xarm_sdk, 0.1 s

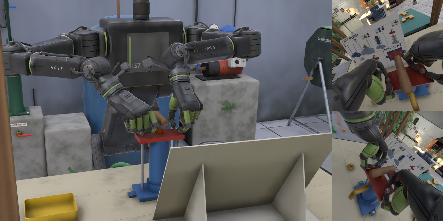R 531 -166 181, 1 19 -98, 82 56 12, 11, tips 17 29 106, 19 63 107, 7 45 63, -10 42 56, -22 42 51. L 533 -65 184, -2 -20 -98, -98 -17 5, 11, tips 18 -28 107, 19 -63 107, 7 -45 63, -10 -42 56, -22 -42 51. Base. Camera 1591 -519 612, -89 35 -30, 36 93 1
right.set_servo_cartesian([530.6, -165.9, 181.4, 173.2, -8.7, 125.1])
right.set_gripper_position(93)
right.move_thumb(17.2, 28.6, 106.2)
right.move_index(18.8, 62.8, 107.5)
right.move_middle(6.5, 45.4, 62.5)
right.move_ring(-10.1, 42.2, 56.2)
right.move_little(-21.8, 41.8, 50.6)
left.set_servo_cartesian([532.9, -65.2, 183.9, 176.8, -10.9, -79.5])
left.set_gripper_position(95)
left.move_thumb(17.9, -28.1, 106.7)
left.move_index(19.0, -62.6, 107.0)
left.move_middle(6.8, -45.0, 62.6)
left.move_ring(-10.2, -41.5, 56.5)
left.move_little(-22.0, -42.0, 51.1)
base.move(0.0, 0.0, 0.0)

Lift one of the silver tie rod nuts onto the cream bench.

right.set_servo_cartesian([529.8, -165.8, 181.1, 176.1, -10.5, 107.0])
right.set_gripper_position(94)
right.move_thumb(17.4, 28.1, 106.6)
right.move_index(18.7, 63.0, 107.2)
right.move_middle(6.5, 44.9, 65.5)
right.move_ring(-10.0, 42.2, 58.2)
right.move_little(-21.8, 40.8, 53.1)
left.set_servo_cartesian([533.1, -66.0, 184.0, 181.7, -11.5, -103.3])
left.set_gripper_position(96)
left.move_thumb(17.9, -28.3, 106.0)
left.move_index(18.4, -64.2, 107.0)
left.move_middle(6.8, -44.0, 68.5)
left.move_ring(-10.2, -41.0, 59.9)
left.move_little(-21.4, -40.3, 55.2)
base.move(0.1, -0.1, 0.0)
